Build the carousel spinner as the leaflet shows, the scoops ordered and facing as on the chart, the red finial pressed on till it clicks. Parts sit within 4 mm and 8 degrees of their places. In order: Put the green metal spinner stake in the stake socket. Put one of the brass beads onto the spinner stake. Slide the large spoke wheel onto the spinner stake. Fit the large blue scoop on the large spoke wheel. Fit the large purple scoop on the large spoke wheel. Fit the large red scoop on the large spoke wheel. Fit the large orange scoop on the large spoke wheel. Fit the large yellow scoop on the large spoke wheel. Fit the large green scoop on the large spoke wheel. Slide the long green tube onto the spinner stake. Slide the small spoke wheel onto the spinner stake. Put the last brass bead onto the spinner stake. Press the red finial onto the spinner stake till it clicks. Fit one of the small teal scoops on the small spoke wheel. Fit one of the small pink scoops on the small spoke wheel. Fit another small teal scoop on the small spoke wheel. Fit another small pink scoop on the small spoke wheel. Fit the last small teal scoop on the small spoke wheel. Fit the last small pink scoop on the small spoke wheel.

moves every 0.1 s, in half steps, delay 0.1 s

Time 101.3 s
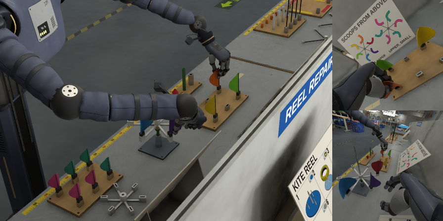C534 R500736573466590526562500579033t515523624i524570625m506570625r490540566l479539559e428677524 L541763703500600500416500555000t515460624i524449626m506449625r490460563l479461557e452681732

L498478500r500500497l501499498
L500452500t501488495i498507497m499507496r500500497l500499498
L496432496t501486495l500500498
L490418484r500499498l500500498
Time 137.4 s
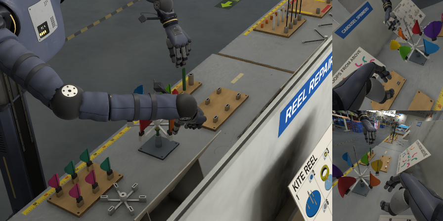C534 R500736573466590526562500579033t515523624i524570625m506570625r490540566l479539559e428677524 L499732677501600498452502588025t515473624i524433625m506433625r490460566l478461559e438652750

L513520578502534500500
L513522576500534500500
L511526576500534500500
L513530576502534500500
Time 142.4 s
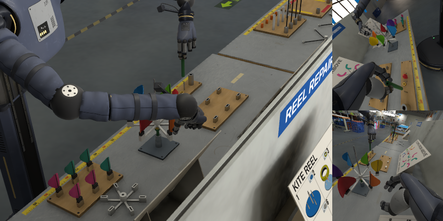C534 R500736573466590526562500579033t515523624i524570625m506570625r490540566l479539559e428677524 L505740709500600500505500600006t515464625i523441625m506444625r490459560l479459554e442655748

L483430440500494500500
L483434430500494500500
L481436424500494500500
L479440418500494500500
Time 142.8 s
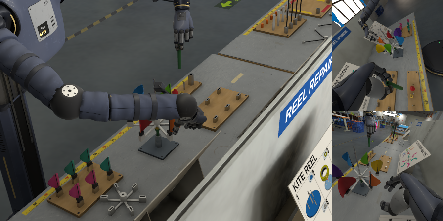C534 R500736573466590526562500579033t515523624i524570625m506570625r490540566l479539559e428677524 L501725696500600500500500600006t515464625i523441625m506444625r490459560l479459554e437651751

L477442416498494500500
L477446416498494502500
L477448416500494502500
Re500500500 L477448412500494500500e526492488
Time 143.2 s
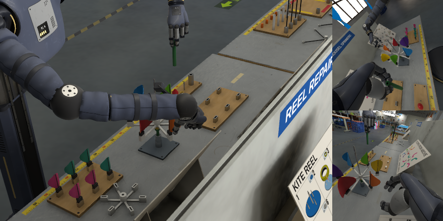C534 R500736573466590526562500579033t515523624i524570625m506570625r490540566l479539559e428677524 L496712678500600500496500600006t515464625i523441625m506444625r490459560l479459554e438650751

L477448408498492500500
L477448408498492500500t499494498r499499499l500500499
L475454408500494502500
L475456410500494500500
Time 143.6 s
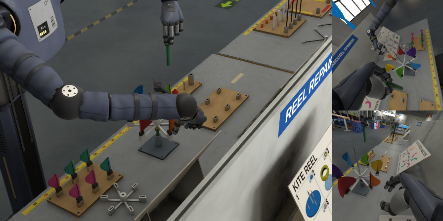C534 R500736573466590526562500579033t515523624i524570625m506570625r490540566l479539559e428677524 L491701659500600500490500600006t515464624i523441625m506444625r490459559l479459554e444648747

L477460414498494500500
L477460412498494500500e558486457
L475462408500494500500e561480445
L475464406500494500500e563480437
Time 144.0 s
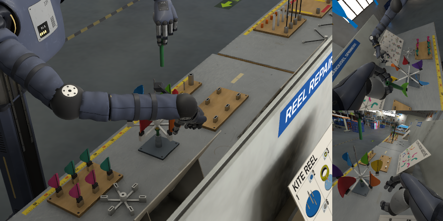C534 R500736573466590526562500579033t515523624i524570625m506570625r490540566l479539559e428677524 L486692640500600500486500599006t515463624i523441625m506444625r490458559l478459553e456647738

L475470408500492500500e559482435
L479482422t499494498i500503499e549482437
L483496442498496500500r500500499
L490506466
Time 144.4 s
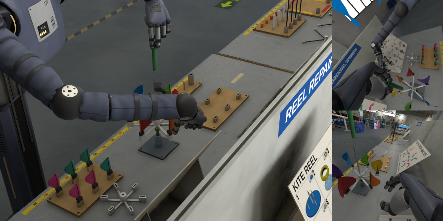C534 R500736573466590526562500579033t515523624i524570625m506570625r490540566l479539559e428677524 L480686621500600500482500598006t515463624i524441625m506444625r490458559l478459553e469642724

L494510484
L498508494t499493498r500499499l500499499
hold
L500500500t500493498m500504499
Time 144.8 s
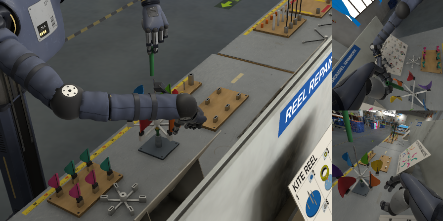C534 R500736573466590526562500579033t515523624i524570625m506570625r490540566l479539559e428677524 L479687616500600499481501598005t514463624i524442625m506444625r490458558l478459553e471643720

hold
Li499503499m500504498r500500499
L500502500500500498500
L500506500498500494500m500504498
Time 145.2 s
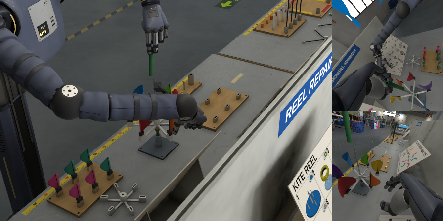C534 R500736573466590526562500579033t515523624i524570625m506570625r490540566l479539559e428677524 L479687616500600499481501598005t514463624i524442625m506444626r490457557l478458552e471643720

L500510500498500494500t500492498r500499499l500500499
L500510502498500494500
hold
hold
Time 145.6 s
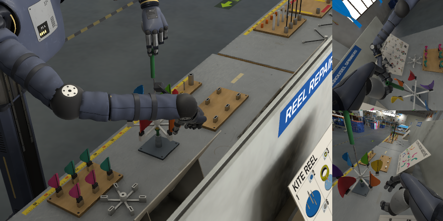C534 R500736573466590526562500579033t515523624i524570625m506570625r490540566l479539559e428677524 L479689616504600498481503598005t514463624i524442625m506444626r490457556l478458551e471644721

hold
L500500498500500498500
hold
L500502498
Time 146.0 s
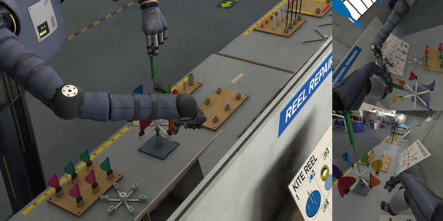C534 R500736573466590526562500579033t515523624i524570625m506570625r490540566l479539559e428677524 L479689616505600498481503598005t514463624i524442625m506444626r490457556l478458551e471644721

L500506498502500500500
L500510500
L500514500
L500512500
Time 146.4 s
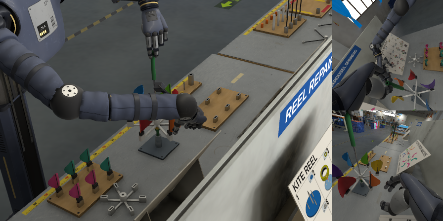C534 R500736573466590526562500579033t515523624i524570625m506570625r490540566l479539559e428677524 L479691616505600499481502598005t514463624i524442625m506444626r490457556l478458551e471644720

L500510500500500498500
hold
L498502500t501493498m499505498
hold
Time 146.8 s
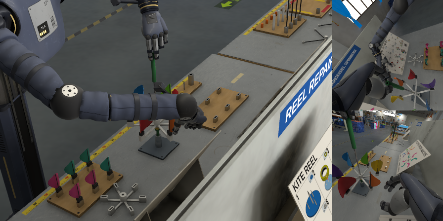C534 R500736573466590526562500579033t515523624i524570625m506570625r490540566l479539559e428677524 L479693616506600498481503598005t515463624i524442625m506444626r490457556l478458551e471645720

hold
hold
L500514500
L500532500
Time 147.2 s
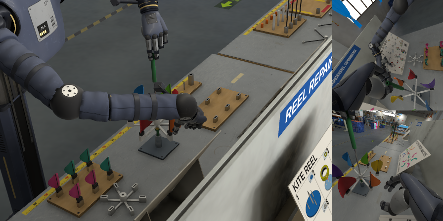C534 R500736573466590526562500579033t515523624i524570625m506570625r490540566l479539559e428677524 L479693616506600498481503598005t515463624i524442625m506445625r490457556l478458551e471645720

L500552500500500502500
L500568500
L500580502
L500584500e500534496
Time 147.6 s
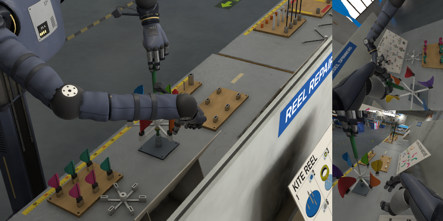C534 R500736573466590526562500579033t515523624i524570625m506570625r490540566l479539559e428677524 L479706616505600499481502598005t515463624i524442625m506445625r490457556l478458551e471650720

L500582500500500500500
L500576500
L500570500
L500562500500500500500
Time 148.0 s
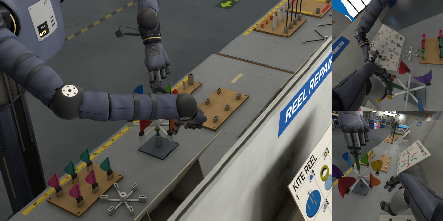C534 R500736573466590526562500579033t515523624i524570625m506570625r490540566l479539559e428677524 L480723616505600499481502598005t515463624i524442625m506445625r490457556l478458551e471658719

L500542500
L500520500
L498508500
L498502500
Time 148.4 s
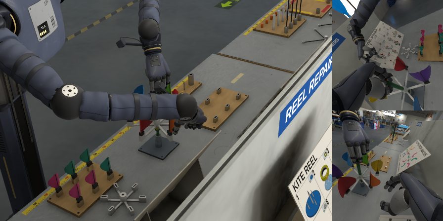C534 R500736573466590526562500579033t515523624i524570625m506570625r490540566l479539559e428677524 L480731616505600499481502598005t515463624i524442625m506445625r490457556l478458551e471663718

hold
hold
R492504496498502498500 Lt500496498i500502499m500502499
R482510490496506496500 L500498500t499500500i500501500m500501500
R466518480492514496500e457496446 L500492500t500502500i500498500m500498500
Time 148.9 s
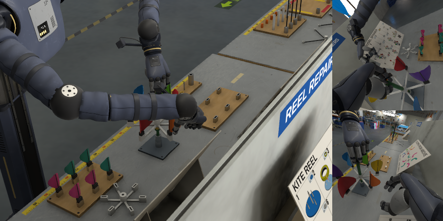C534 R500736573467591526562500578033t515523624i524570625m506570625r490540566l479539559e427677523 L479731616505600499481502598005t515463624i524441625m506445625r490457556l478458551e471663718

R452526473490520494500 L498486500t500503500i500497500m500497500
R442532467488522492500 L498472500t500503500i500496500m500496500
R436536467488524492500 L498460500t500499500i500499500m500499500
R432538465488526490500 L498448500t500507500i500492500m500491500r500502503l501501504e504468502
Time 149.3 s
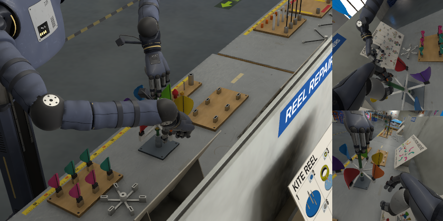C534 R490741567474594523572503570033t515523624i524570625m506570625r490540566l479539559e416677510 L479728616505600499481502598011t515466624i524439625m506442626r490457556l478458551e471662718

R430540463486528490500 L498442502t500511500i500490500m500488500r500501503l500501503
R426544461484528490500 L502440506500500504500i500493500r500502506l501502506
R424548461484530490500 L510442512500498508500i500497500r500501504l500500503
R426548465486530490500 L528454528498498514500m501499500l500500503
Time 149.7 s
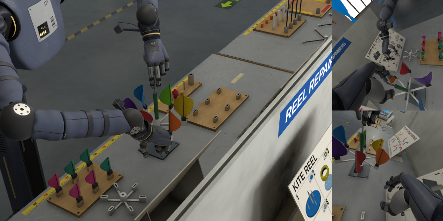C534 R475750559485598516585504553033t515523624i524570625m506570625r490540566l479539559e399675499 L479716616504600499481502598031t515476625i524430625m506431626r490458560l478460555e471655720

R430546467486528492500 L544468542496496518500r500500502l500500502
R436546467484526492500 L557488553494496520500r500500502
R442548469484526490500 L563504559494496522500r500500502
R452548475488522492500 L565518561494496524500r500500502l501500501
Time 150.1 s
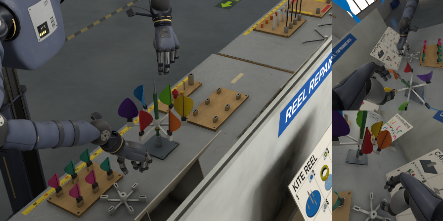C534 R460761552494600508594503534033t515523624i524570625m506570625r490540566l479539559e383678495 L487709624492600496478502598033t515478624i524429625m507429626r490459564l478460558e467652726

R466546480490518494500 L565524559494496524500
R480534486494512496500 L567528559496496522500
R492522494 L567532559496496522500r500501501e504518492
R498510498498500498500 L563534557494496522500e510514486
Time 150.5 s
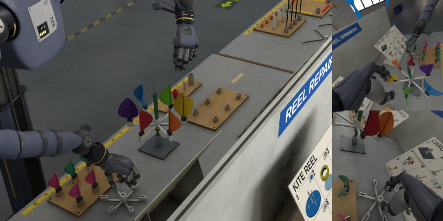C534 R452770547499600501598500520033t515523624i524570625m506570625r490540566l479539559e373685496 L501713637475596492475501597033t515478624i524429625m507429626r490459565l479460559e465656729

L559532553494494520500e514520480
L542524540496496514500
L524514524498498510500
L510506510
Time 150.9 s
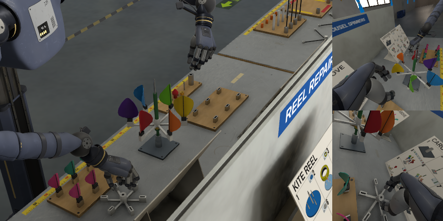C534 R452771547500600500598500520033t515523624i524570625m506570625r490540566l479539559e373685497 L513719648461591487471501596033t515478624i524429625m507429626r490460566l479460559e467660725

hold
hold
R500510500
R500524500
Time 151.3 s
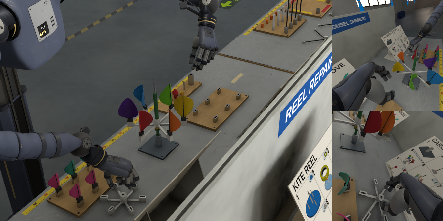C534 R452771547500600500598500520033t515523624i524570625m506570625r490540566l479539559e373685497 L514720649459590487471501596033t515478624i524429625m507429626r490460566l479460559e467661724

R500536498
R498538498
R498532498
R500520498
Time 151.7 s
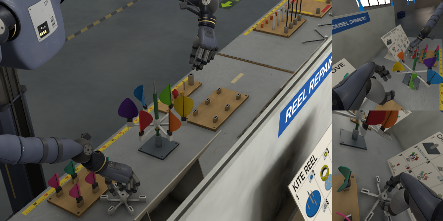C534 R452778547500600500598500521033t515523624i524570625m506570625r490540566l479539559e373689499 L514720649459591487471501596033t515478624i524429625m507429626r490460566l479460559e467660724

hold
R500502500
hold
Rt500504500i500496500m500496500
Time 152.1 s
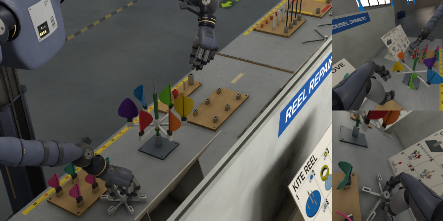C534 R452780546500600500598500520033t515523624i524570625m506570625r490540566l479539559e373690500 L514720649459591487471501596033t515478624i524429625m507429626r490460566l479460559e467660724

hold
Rt500504500i500496500m500496500
Rt500504500i500496500m500496500
Ri500496500m500496500
Rt500503500i500496500m500496500
